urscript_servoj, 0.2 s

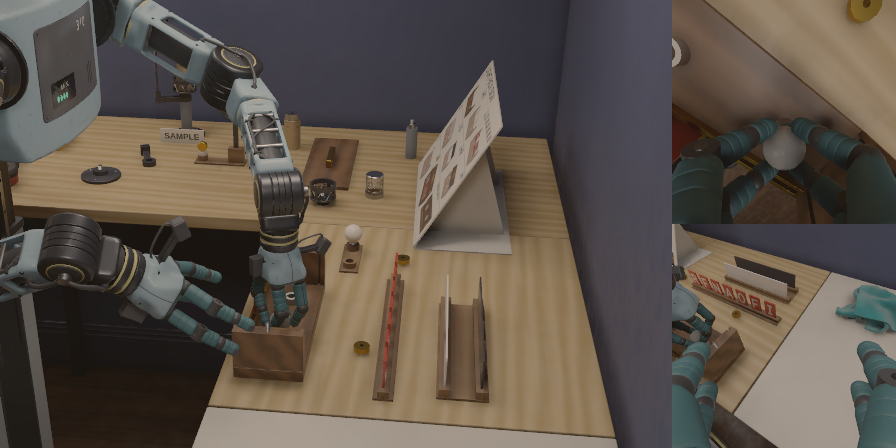R joints -19 28 30 124 72 -71 51, 451 -323 227, 67 47 -57, 57 -82 0, 112, tips 19 -66 131, 19 66 131, -19 66 131, -19 -66 131. L joints 68 -4 -97 58 74 -74 -162, 466 -67 63, -1 0 -100, 67 -74 0, 10, tips 19 13 130, 19 -14 131, -19 -12 130, -19 12 130. Torso joints 789. Base. Camera 795 -1378 895, -16 88 -44, 98 19 1
servoj([-0.3251, 0.4919, 0.5156, 2.1670, 1.2499, -1.2421, 0.8928]) # right
rq_move(0) # right
set_thumb([0.019, -0.066, 0.131]) # right
set_index([0.019, 0.066, 0.131]) # right
set_middle([-0.019, 0.066, 0.131]) # right
set_ring([-0.019, -0.066, 0.131]) # right
servoj([1.1872, -0.0730, -1.6876, 1.0104, 1.2885, -1.2995, -2.8322]) # left
rq_move(232) # left
set_thumb([0.019, 0.013, 0.130]) # left
set_index([0.019, -0.014, 0.131]) # left
set_middle([-0.019, -0.012, 0.130]) # left
set_ring([-0.019, 0.012, 0.130]) # left
set_torso([0.789])
set_base([0.000, 0.000, 0.0000])

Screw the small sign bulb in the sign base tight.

servoj([1.1731, -0.0736, -1.6629, 1.0062, 1.2654, -1.3123, -2.5598]) # left
rq_move(203) # left
set_thumb([0.018, 0.021, 0.131]) # left
set_index([0.019, -0.021, 0.132]) # left
set_middle([-0.019, -0.021, 0.131]) # left
set_ring([-0.019, 0.021, 0.131]) # left
set_base([0.000, 0.000, 0.0002])
